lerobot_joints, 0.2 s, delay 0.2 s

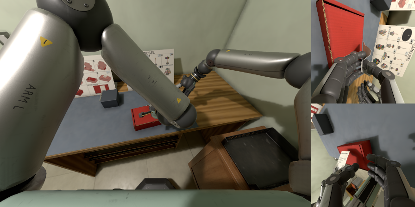R joints 106 34 -122 76 -45 52 -128, 608 -125 148, -18 61 -77, 4 -78 -63, 19, tips 0 -19 145, 23 18 146, 0 18 147, -23 18 146. L joints 125 -14 -120 118 -81 -14 55, 510 6 167, 72 21 -67, 64 18 75, 0, tips 0 7 144, 23 -2 145, 0 -7 147, -23 1 145. Torso joints 736. Base. Head 0 48. Camera 134 -2 611, 67 0 -75, 0 -100 0
{"right_j1.pos": 106.5, "right_j2.pos": 33.6, "right_j3.pos": -121.8, "right_j4.pos": 76.0, "right_j5.pos": -44.6, "right_j6.pos": 52.2, "right_j7.pos": -127.9, "right_grip.pos": 15, "right_thumb_x.pos": 0.0, "right_thumb_y.pos": -19.0, "right_thumb_z.pos": 144.6, "right_index_x.pos": 23.0, "right_index_y.pos": 17.6, "right_index_z.pos": 146.2, "right_middle_x.pos": 0.0, "right_middle_y.pos": 18.1, "right_middle_z.pos": 146.6, "right_ring_x.pos": -23.0, "right_ring_y.pos": 18.0, "right_ring_z.pos": 146.2, "left_j1.pos": 124.9, "left_j2.pos": -14.3, "left_j3.pos": -119.6, "left_j4.pos": 117.9, "left_j5.pos": -81.2, "left_j6.pos": -14.3, "left_j7.pos": 55.4, "left_grip.pos": 0, "left_thumb_x.pos": 0.0, "left_thumb_y.pos": 6.9, "left_thumb_z.pos": 143.5, "left_index_x.pos": 23.0, "left_index_y.pos": -2.4, "left_index_z.pos": 144.9, "left_middle_x.pos": 0.0, "left_middle_y.pos": -7.1, "left_middle_z.pos": 146.5, "left_ring_x.pos": -23.0, "left_ring_y.pos": 0.7, "left_ring_z.pos": 144.9, "t1.pos": 735.9, "forward.pos": 0.0, "left.pos": 0.0, "turn_left.pos": 0.0, "pan.pos": 0.0, "tilt.pos": 48.0}

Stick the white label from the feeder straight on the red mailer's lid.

{"right_j1.pos": 106.5, "right_j2.pos": 33.6, "right_j3.pos": -121.8, "right_j4.pos": 76.0, "right_j5.pos": -44.6, "right_j6.pos": 52.2, "right_j7.pos": -127.9, "right_grip.pos": 16, "right_thumb_x.pos": 0.0, "right_thumb_y.pos": -19.9, "right_thumb_z.pos": 144.6, "right_index_x.pos": 23.0, "right_index_y.pos": 18.0, "right_index_z.pos": 146.3, "right_middle_x.pos": 0.0, "right_middle_y.pos": 18.3, "right_middle_z.pos": 146.3, "right_ring_x.pos": -23.0, "right_ring_y.pos": 18.4, "right_ring_z.pos": 146.3, "left_j1.pos": 125.4, "left_j2.pos": -16.6, "left_j3.pos": -124.2, "left_j4.pos": 116.6, "left_j5.pos": -76.4, "left_j6.pos": -15.1, "left_j7.pos": 55.8, "left_grip.pos": 0, "left_thumb_x.pos": 0.0, "left_thumb_y.pos": 2.4, "left_thumb_z.pos": 141.7, "left_index_x.pos": 23.0, "left_index_y.pos": -3.0, "left_index_z.pos": 144.9, "left_middle_x.pos": 0.0, "left_middle_y.pos": -0.2, "left_middle_z.pos": 143.6, "left_ring_x.pos": -23.0, "left_ring_y.pos": 0.3, "left_ring_z.pos": 144.8, "t1.pos": 736.1, "forward.pos": 0.0, "left.pos": -0.1, "turn_left.pos": 0.0, "pan.pos": 0.0, "tilt.pos": 48.0}
